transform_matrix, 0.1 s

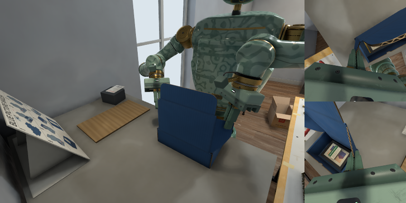R 482 -143 155, 56 46 -69, 66 -75 3, 2. L 494 131 185, 17 -11 -98, -70 -71 -4, 2. Base. Camera 915 194 474, -67 -57 -48, -62 78 -5
right matrix: 0.504 0.661 0.556 0.482 0.477 -0.750 0.459 -0.143 0.721 0.034 -0.693 0.155; gripper: 0.002
left matrix: 0.691 -0.702 0.173 0.494 -0.693 -0.711 -0.115 0.131 0.204 -0.041 -0.978 0.185; gripper: 0.002
base: 0.000 0.000 0.000

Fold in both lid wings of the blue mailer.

right matrix: 0.549 0.549 0.630 0.478 0.398 -0.835 0.381 -0.135 0.735 0.042 -0.676 0.152; gripper: 0.000
left matrix: 0.785 -0.585 0.206 0.491 -0.578 -0.810 -0.095 0.126 0.222 -0.044 -0.974 0.183; gripper: 0.000
